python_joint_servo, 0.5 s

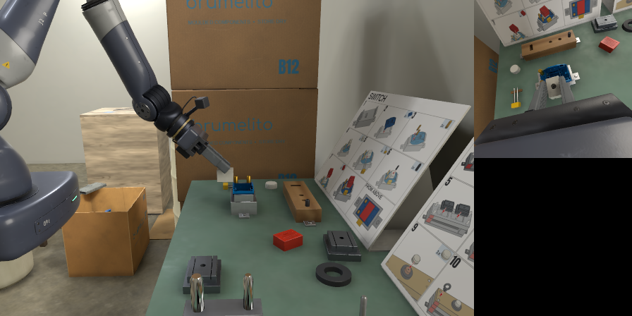R joints -35 41 113 -115 31 -37, 497 182 105, 73 -5 -68, -3 -100 5, 26. Torso joints 502. Base. Camera 495 -627 329, 4 97 -25, 100 -4 -1
arm.servo_j([-0.615, 0.713, 1.977, -1.999, 0.538, -0.640])
arm.gripper.move(0.026)
torso.move(0.502)
base.move(0.000, 0.000, 0.000)

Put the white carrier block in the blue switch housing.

arm.servo_j([-0.565, 0.735, 1.911, -2.000, 0.496, -0.699])
arm.gripper.move(0.000)
